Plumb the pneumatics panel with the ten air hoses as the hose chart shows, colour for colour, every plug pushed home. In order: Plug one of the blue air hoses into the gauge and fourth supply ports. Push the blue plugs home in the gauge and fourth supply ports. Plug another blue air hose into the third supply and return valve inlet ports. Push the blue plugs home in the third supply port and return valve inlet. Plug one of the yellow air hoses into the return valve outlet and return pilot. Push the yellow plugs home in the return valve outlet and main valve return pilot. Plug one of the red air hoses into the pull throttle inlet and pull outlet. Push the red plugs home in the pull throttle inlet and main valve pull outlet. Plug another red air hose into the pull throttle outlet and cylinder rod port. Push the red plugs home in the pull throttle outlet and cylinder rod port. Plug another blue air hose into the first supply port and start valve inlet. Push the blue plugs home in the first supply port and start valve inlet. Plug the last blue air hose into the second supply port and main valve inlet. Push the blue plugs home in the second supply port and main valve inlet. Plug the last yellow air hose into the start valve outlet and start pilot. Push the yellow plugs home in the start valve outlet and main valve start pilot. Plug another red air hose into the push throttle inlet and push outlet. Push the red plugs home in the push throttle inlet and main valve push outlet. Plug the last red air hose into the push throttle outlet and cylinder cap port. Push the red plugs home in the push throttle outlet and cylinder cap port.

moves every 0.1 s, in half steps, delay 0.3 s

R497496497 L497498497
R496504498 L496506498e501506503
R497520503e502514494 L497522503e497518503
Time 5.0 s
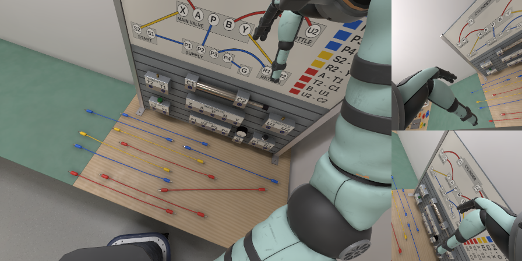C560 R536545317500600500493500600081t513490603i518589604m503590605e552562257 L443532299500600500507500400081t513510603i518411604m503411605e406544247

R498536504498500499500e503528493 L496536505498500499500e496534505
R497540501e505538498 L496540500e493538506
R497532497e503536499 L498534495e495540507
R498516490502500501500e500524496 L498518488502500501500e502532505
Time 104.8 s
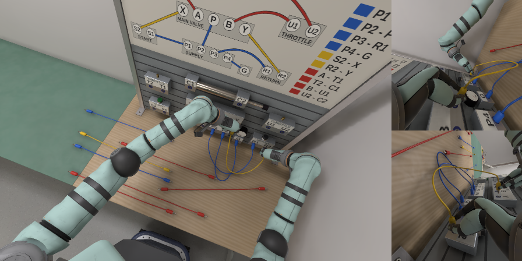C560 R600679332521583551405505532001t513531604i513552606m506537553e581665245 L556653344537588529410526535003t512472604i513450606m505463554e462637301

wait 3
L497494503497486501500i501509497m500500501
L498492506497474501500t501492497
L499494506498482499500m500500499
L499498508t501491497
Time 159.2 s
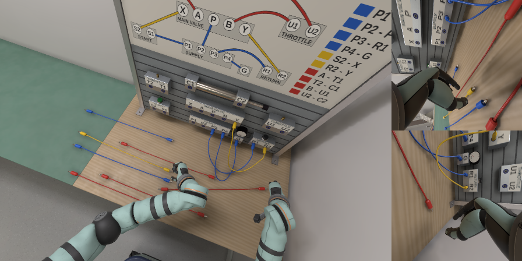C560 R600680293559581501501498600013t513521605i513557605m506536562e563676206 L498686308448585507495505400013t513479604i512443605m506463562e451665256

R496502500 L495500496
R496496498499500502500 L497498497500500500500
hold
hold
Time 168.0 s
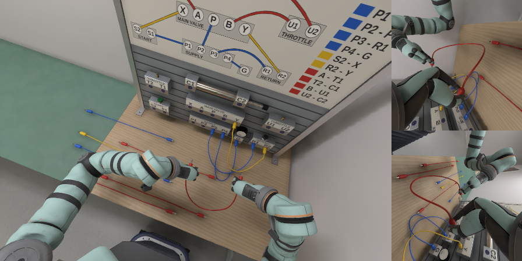C560 R554643290523582552406505533003t512529604i513551606m506538555e585667234 L513654304515582555406495533003t513472604i513450605m506463554e430659304

hold
R510496513497500497500e506490502 L510498513498502499500t499495499m500500501
R523496527494500493500e511478505 L522496529
R540496548494502493500t502508498i502491497 L538496549498502499500t500494499i501506499
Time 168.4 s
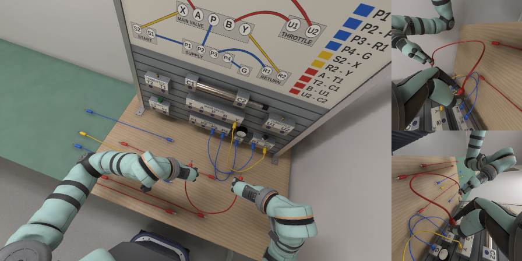C560 R553642289523582553406505533002t512529604i513551606m506538555e585667234 L513654304515582555406495533003t513472604i513450605m506463554e430659304

R555496565496502494500t502509497i502489496m500500499 L553496564501504498500t501492498i501507498m500500499
R560496574497500497500t502511497i502488496e489482530 L560496574501502498500t501491497i501509497
R559496576t501512496i501488496 L561496576t501490497i501510497
R561496576503502499500t501514495i502487495m500500499 L559496576t501489496i502511496m500500499
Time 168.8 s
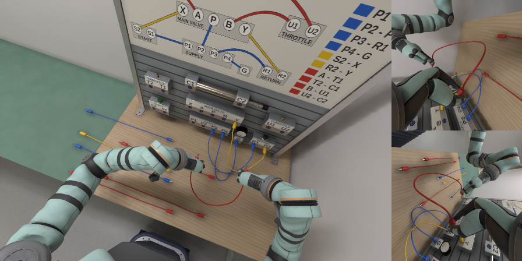C560 R564642302526583548406511533002t512529604i513550606m506538554e586662237 L524654316517583553407496536003t512471604i513450605m506463554e436658303

R559496576506502501500t502515495i503485495 L556496577t501487496i502512496
R552496577507500503500e452480556 L554496578505498498500
R545496576507500503500e452472556 L548496575505496498500t502488496
R532498562507502503500 L535496561504496500500
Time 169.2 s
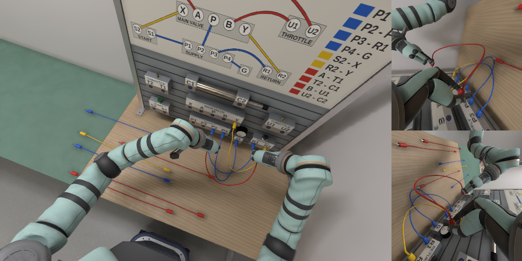C560 R576643317525584549406509533002t512529604i513550606m506538553e582658246 L536654332517584552407496536002t511471604i513450605m506463553e447652303

R517498540 L519496541
R507494518 L507494518
hold
R494494498503500499500t502512496i501487495 Lt502490497i502510497
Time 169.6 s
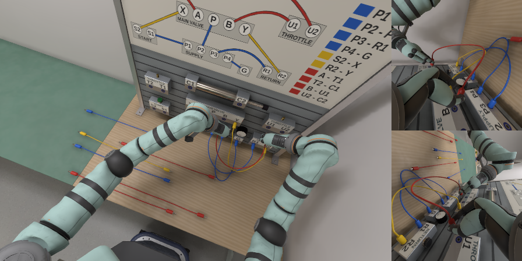C560 R584643332522583551406505533002t512530604i515550606m506538553e575651255 L544654346515583554406495534002t511471604i513450605m506463553e457644301

Rt502508498i500491497 Lt501494498i501506498
Rt502507498i500492497 Lt501496499i500505499
Rm500500501 Li500505498m499500501
Ri500493498
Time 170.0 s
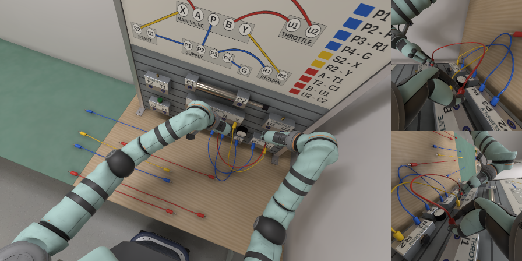C560 R585643332523582552406505533002t513529604i514550606m506538553e574651255 L544654346515582555406495533002t512471604i514450605m506463553e457643301

R497496497
hold
hold
L498496499
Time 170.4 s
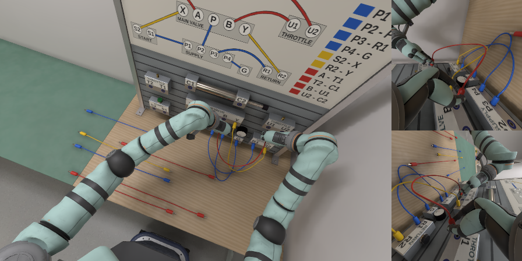C560 R585643332523582552406505533003t513529605i513551606m506538554e574651255 L545654346515582555406495533003t512472604i513450605m505463554e457643301

L497496501
hold
hold
hold
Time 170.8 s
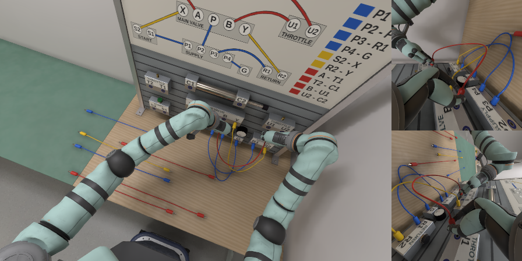C560 R585643332523582552406505533003t514529605i513551606m506538554e574651255 L545654347515582555406495533003t512472604i513450605m505463554e457643301

R499492502499488502500t500509497i502490497 L499492502497494501500t501493498i501506498
R501488507497478501500 L501490507495490502500
R501490507498484499500t500510497i502489496m500500499 L501492509t501492498i501507498m500500499
R501494507t501511496i502487495 L501496509
R501494507500500500500t500510497i501489496 L501496507
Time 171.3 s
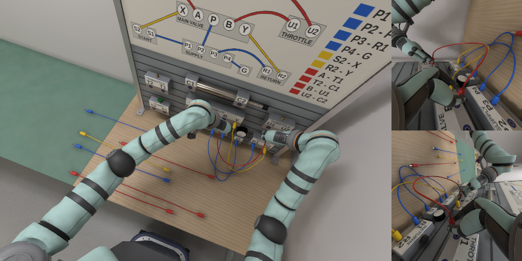C560 R585642334518583553403505525002t513529604i513551606m506538554e575647256 L545653348512583554405495530003t512472604i513450605m505463554e459641301

R499496506t500509497i501491497 L499496506
R498496504 L499496506
R498496504 L498496504
hold
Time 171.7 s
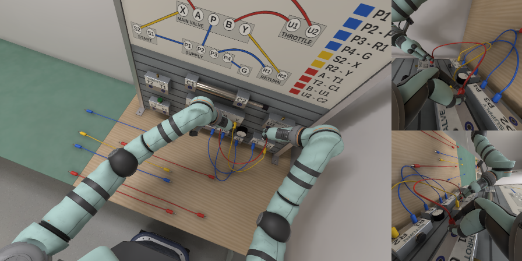C560 R586642336516583553403505523002t513529604i513550606m506538553e575644257 L546653350512584553405495529002t512471604i513449605m505463553e460639301

L497498501t501491497i501509497
Rt500511497i502489497 Lt501489496i502511496
Rt499513496i502487496 Lt501488496i502512496
Rt499514495i502485495 Lt501486495i502514495
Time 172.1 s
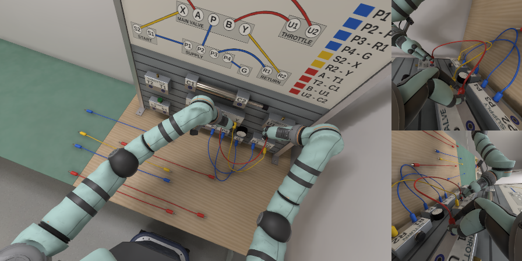C560 R586642336517583553403505523002t514529604i513550606m506538553e574643258 L546653351512584554405495530002t513471604i513450605m505463553e461638300

Rt500516494i503483493 Lt501485494i502516494
Rt500517493i503482492 Lt501484494i503516494
Rt500518493i504481492
hold
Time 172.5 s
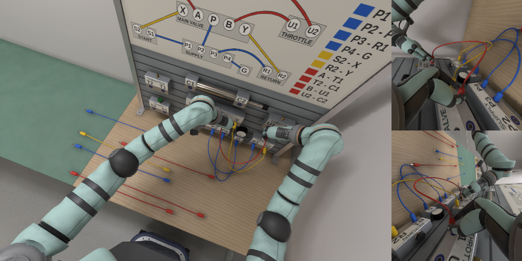C560 R586642336517583553403505523002t514530604i513550606m506538553e574643258 L546653351512584554405495529001t513470604i513450605m505463553e461638300

hold
R496496498
hold
L496498500t501487495i502514495
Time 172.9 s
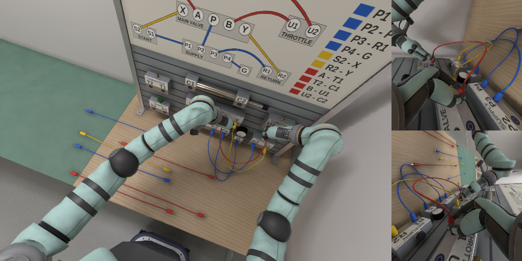C560 R586642336517583553403505523001t515530604i519550606m506538553e574643258 L546653351512584554405495529001t513471604i514450605m505463553e461638300

R496498500 Lt500488496i501512496m500499499
R498498506 L497498507t501487495i501514495
R500498511 L497498512t501485495i502516494
R502498512t502518493 L498500514t501484494i503516493
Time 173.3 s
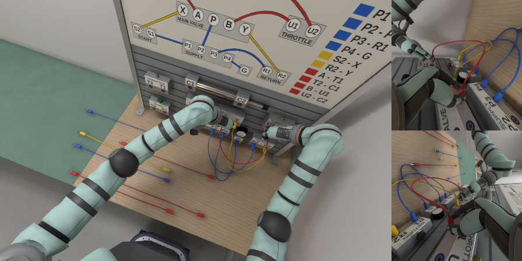C560 R586642336517583553403505523001t515530604i520549606m506538553e575643258 L546653351512584554405495529002t513471604i514450605m505462553e461638300

R500498511 L498500514
R498500510
Rt503518493i497481492
hold
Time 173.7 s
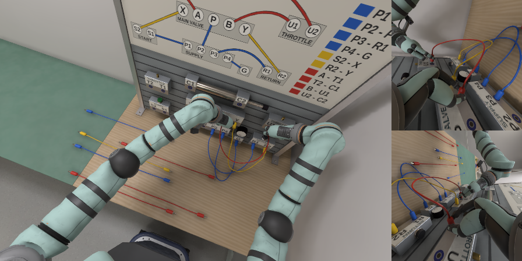C560 R587641338517583553403505523001t514530604i520549606m506538553e574640258 L547653352512584554405495530002t514471604i515450605m505462552e462636300

L498500506
Ri503482493
hold
hold
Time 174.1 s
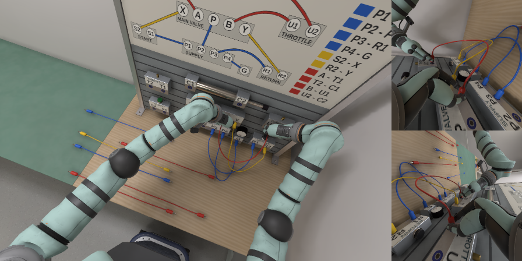C560 R587642339516583553403505523001t516530604i513550606m506538553e574640259 L546653353512584553405495530002t514470604i515450605m505462552e462636300

R499498497t500512496i502488496 L497500501t500490496i500511496
R496500494t500503499i501497499 L495500496t500497499i500503499
R491502481t500499500i500501500 L492500483t500501500i500499500
R486500466t501498500i500501500 L488500473
